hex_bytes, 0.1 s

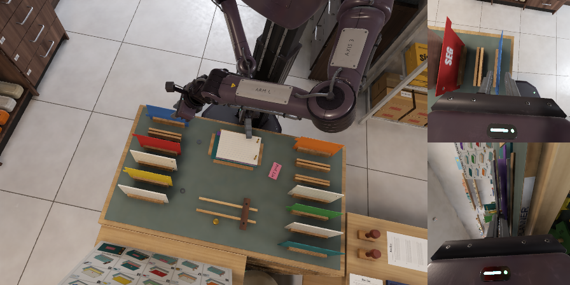R 183 951 450, 2 8 -100, 2 100 8, 3. L -79 874 500, -48 87 14, 20 -5 98, 26. Base. Camera 988, 5 91 40, 100 -6 0

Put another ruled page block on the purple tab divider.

800800800800800800FFF7F580A818839810820C33800800800
